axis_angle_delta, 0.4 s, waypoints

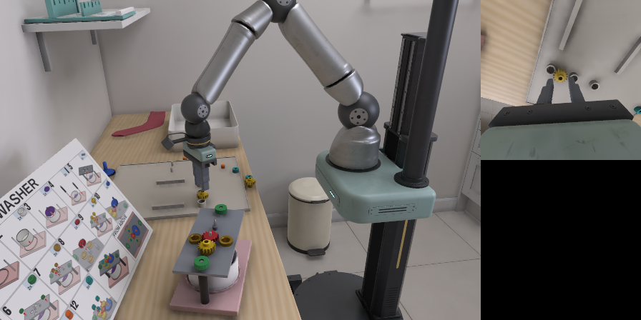R 509 57 867, 0 0 -100, 47 -88 0, 30. Base. Camera 489 995 1372, -9 -90 -42, -99 11 -3

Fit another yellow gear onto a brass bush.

position: -0.1 0.0 -2.1; rotation: -0.84 0.02 0.54 0.2
base: 0.0 0.0 0.0
